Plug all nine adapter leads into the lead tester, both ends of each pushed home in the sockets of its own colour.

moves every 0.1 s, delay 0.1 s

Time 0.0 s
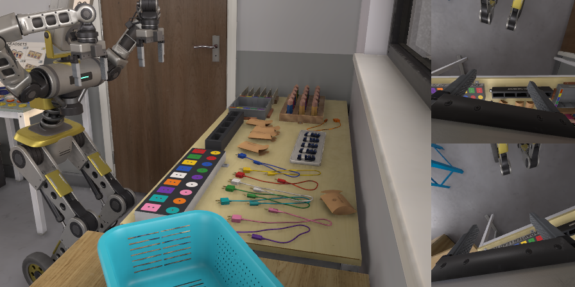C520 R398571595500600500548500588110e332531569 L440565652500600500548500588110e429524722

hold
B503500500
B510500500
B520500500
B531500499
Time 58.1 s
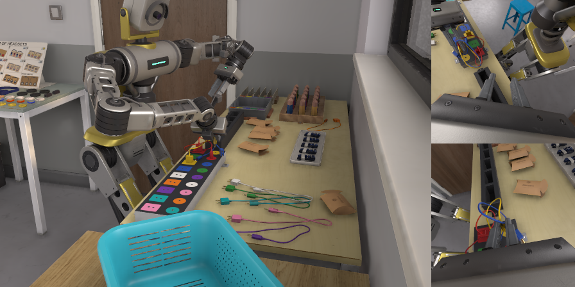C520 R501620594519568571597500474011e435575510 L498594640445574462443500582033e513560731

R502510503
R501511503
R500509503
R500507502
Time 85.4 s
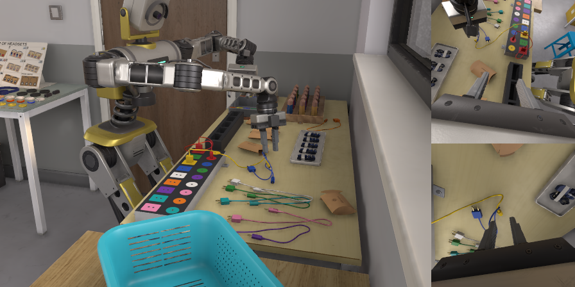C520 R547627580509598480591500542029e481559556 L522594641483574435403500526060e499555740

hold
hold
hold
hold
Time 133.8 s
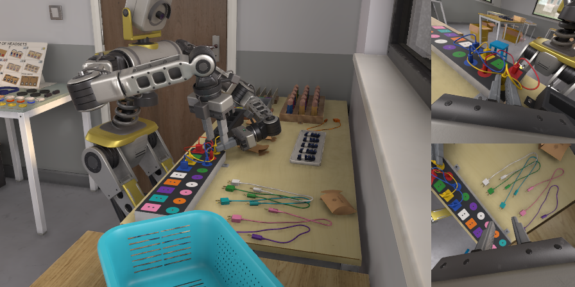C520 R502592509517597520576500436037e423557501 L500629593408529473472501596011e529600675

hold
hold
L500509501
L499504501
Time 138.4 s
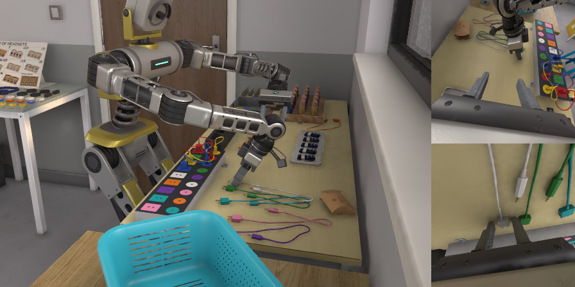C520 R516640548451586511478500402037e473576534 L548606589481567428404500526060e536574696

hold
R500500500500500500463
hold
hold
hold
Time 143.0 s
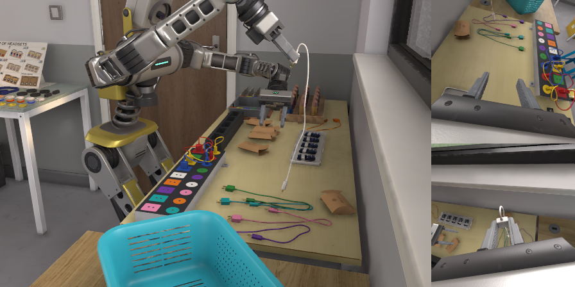C520 R547537502569572508512500401022e451536515 L548606589480567428404500526060e536574696

hold
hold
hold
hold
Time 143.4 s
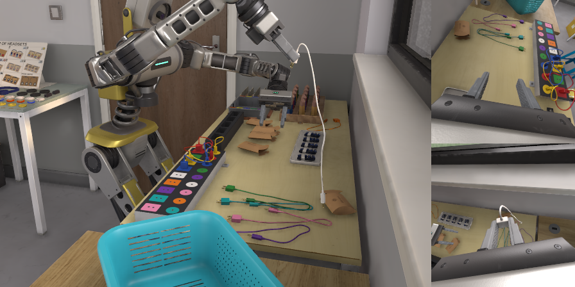C520 R547537502569572508512500401022e451536515 L548606589481567428404500526060e536574696

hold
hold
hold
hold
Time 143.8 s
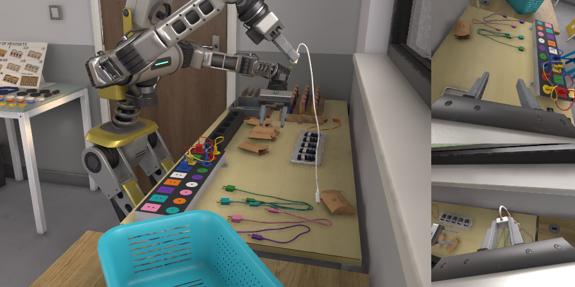C520 R547537502569572508512500401022e451536515 L548606589481567428404500526060e536574696

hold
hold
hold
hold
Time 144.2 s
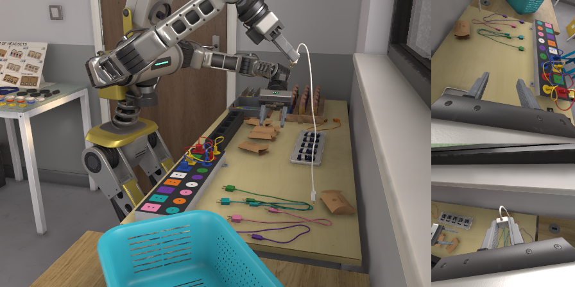C520 R547537502569572508512500401022e451536515 L548606589481567428404500526060e536574696

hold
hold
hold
R496498509500495500500 L500500500500500500510
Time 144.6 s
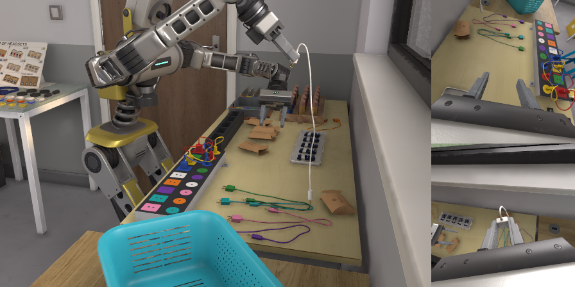C520 R547537502569572508512500401022e451536515 L548606589481567428404500526060e536574696

R492497520499489501500
R488495531499483502500
R486494540500478502500
R483493546500474502500
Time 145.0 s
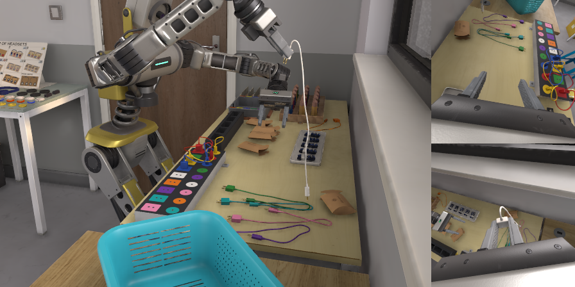C520 R544535511565573520530500405022e450537514 L548606589480567428404500526070e536574696

R482493548499473502500
R483493547499473502500
R484493545499475502500
R486494538499479502500 L499501498
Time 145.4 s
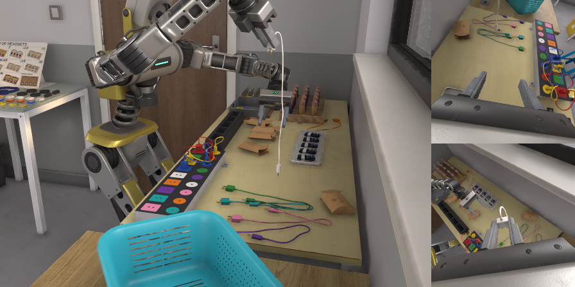C520 R536532532551575542564500423022e452536515 L548606589480567428404500526070e536574696

R488495530499483501500 L499501495
R492497520500488501500 L498502492498500500500
R495499512500493501500 L497502490497500501500
R498499506500497500500 L497503489497500501500
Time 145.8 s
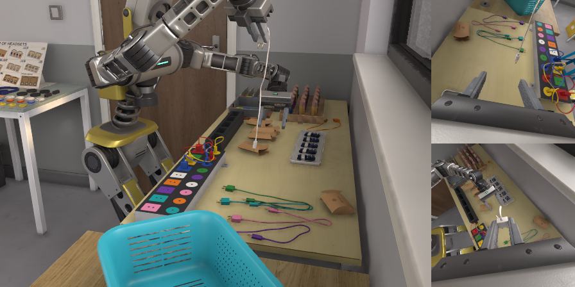C520 R532531543539577551580500439022e455535518 L547607586480566427404500526070e536575695

L497502488497500501500
R500500500 L497503488497500501500
L496503488497500501500
L496503488497500500500
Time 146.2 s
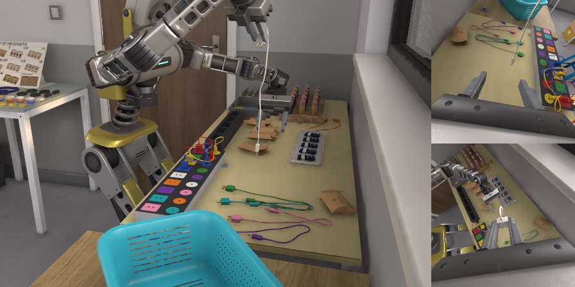C520 R531530544538577552581500441022e456535518 L546608581479562425404500526070e536577692

L497503488497500500500
L497503490498500501500
L498502491498500501500
L498501493498500500500
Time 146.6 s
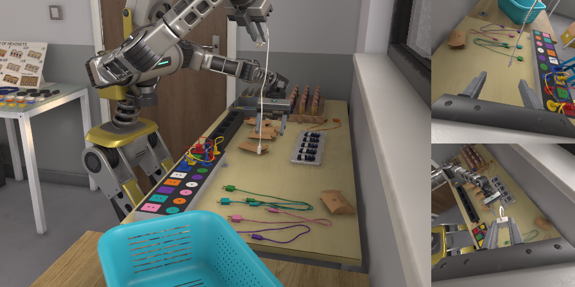C520 R532530544538576552581500441022e456535518 L544610577479559422404500526070e536579689

L498501494498500500500
L499501496
L500501497
hold
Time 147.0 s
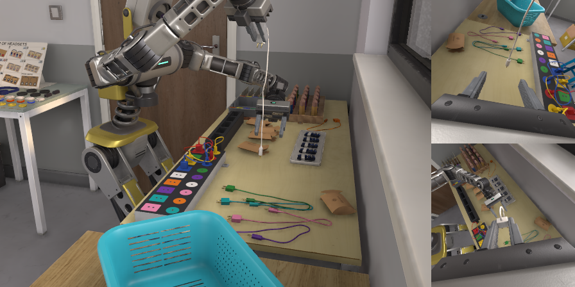C520 R532530544538576552580500441022e456535518 L544610574478558421404500527070e536581687

hold
hold
hold
hold
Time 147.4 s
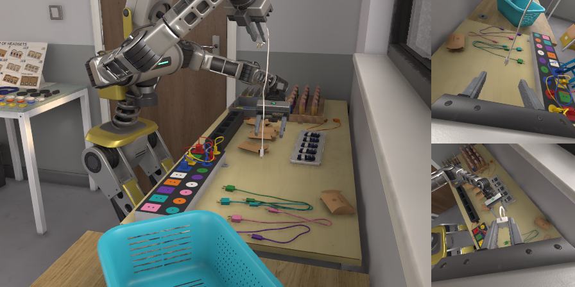C520 R532530544538576552580500441022e456535518 L544610574478558421404500526070e536581687

hold
hold
hold
hold
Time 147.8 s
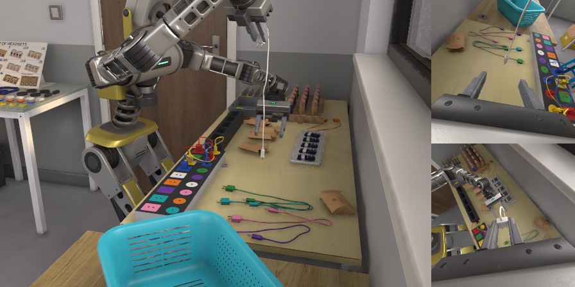C520 R532530544538576552580500441022e456535518 L544610574478558421404500526070e536581687

hold
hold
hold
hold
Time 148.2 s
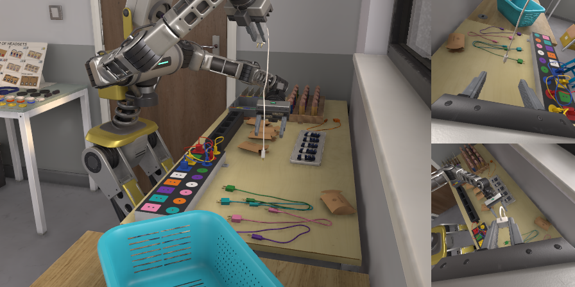C520 R532530544538576552580500441022e456535518 L544610574478558421404500526070e536581687

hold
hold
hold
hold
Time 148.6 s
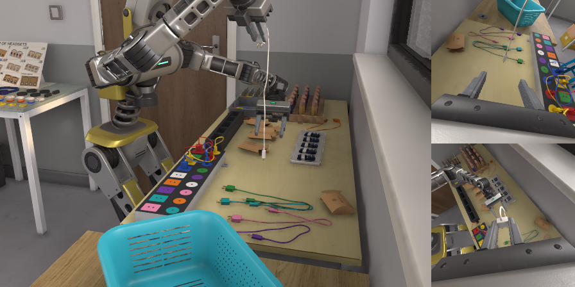C520 R532530544538576552580500441022e456535518 L544610574479558421404500526070e536581687

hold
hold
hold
L497504492502500500474
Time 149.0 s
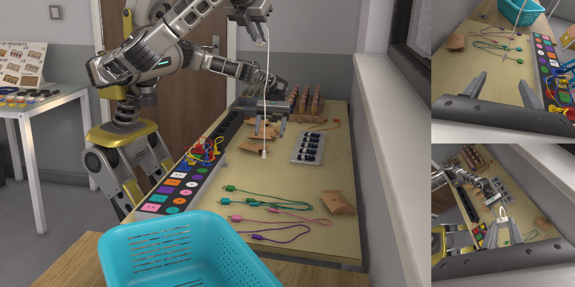C520 R532530544538576552580500441022e456535518 L544610574478558421404500526070e536581687

L495509484505500500500
L493513477507500499500
L492515475508500499500
L491515473508500499500
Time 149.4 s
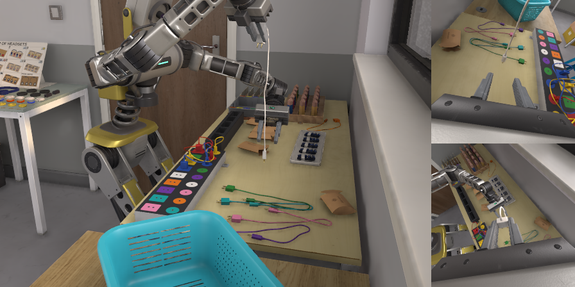C520 R532530544538577552580500441022e456535518 L541614567479564426404499527044e538580680

L492514472508500499500
L493509473506500499500
L494505476
L496502483
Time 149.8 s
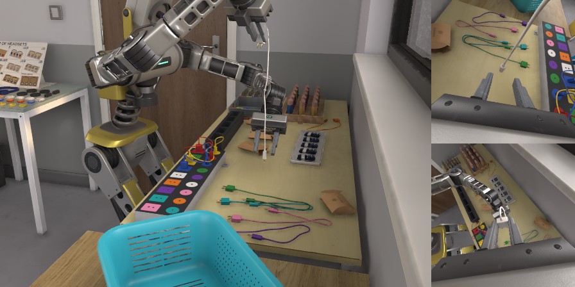C520 R532530544538577552580500441022e456535518 L538619555479571433404497527044e538579665

L497500489
L499499495
hold
L500500500
